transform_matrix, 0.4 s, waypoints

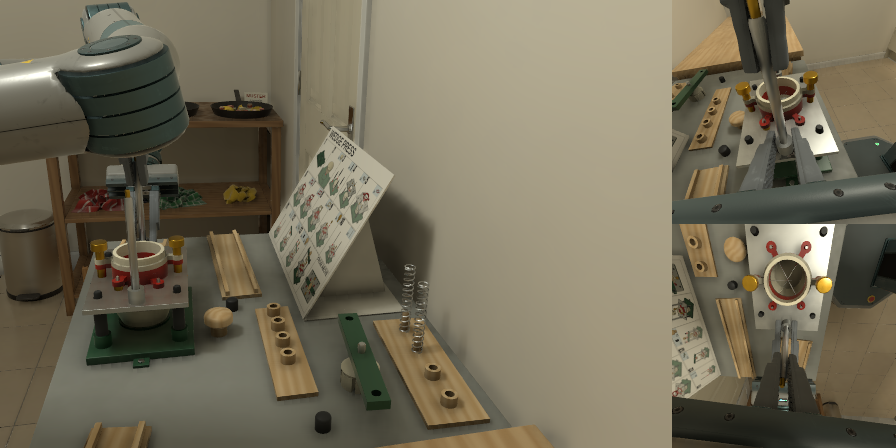R 460 94 1038, 5 34 -94, -99 13 0, 11. L 461 94 916, -1 -83 -56, -100 1 -1, 24. Base. Camera 536 -932 1326, 25 90 -35, 97 -25 4
right matrix: -0.122 -0.991 0.046 0.460 -0.933 0.130 0.335 0.094 -0.339 -0.002 -0.941 1.038; gripper: 0.011
left matrix: -0.013 -1.000 -0.008 0.461 -0.556 0.014 -0.831 0.094 0.831 -0.006 -0.556 0.916; gripper: 0.024
base: 0.000 0.000 0.000

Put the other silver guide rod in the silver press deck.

right matrix: -0.114 -0.993 0.043 0.460 -0.934 0.122 0.336 0.094 -0.339 -0.002 -0.941 1.038; gripper: 0.024
left matrix: -0.015 -1.000 -0.007 0.461 -0.560 0.014 -0.828 0.095 0.828 -0.009 -0.560 0.913; gripper: 0.014
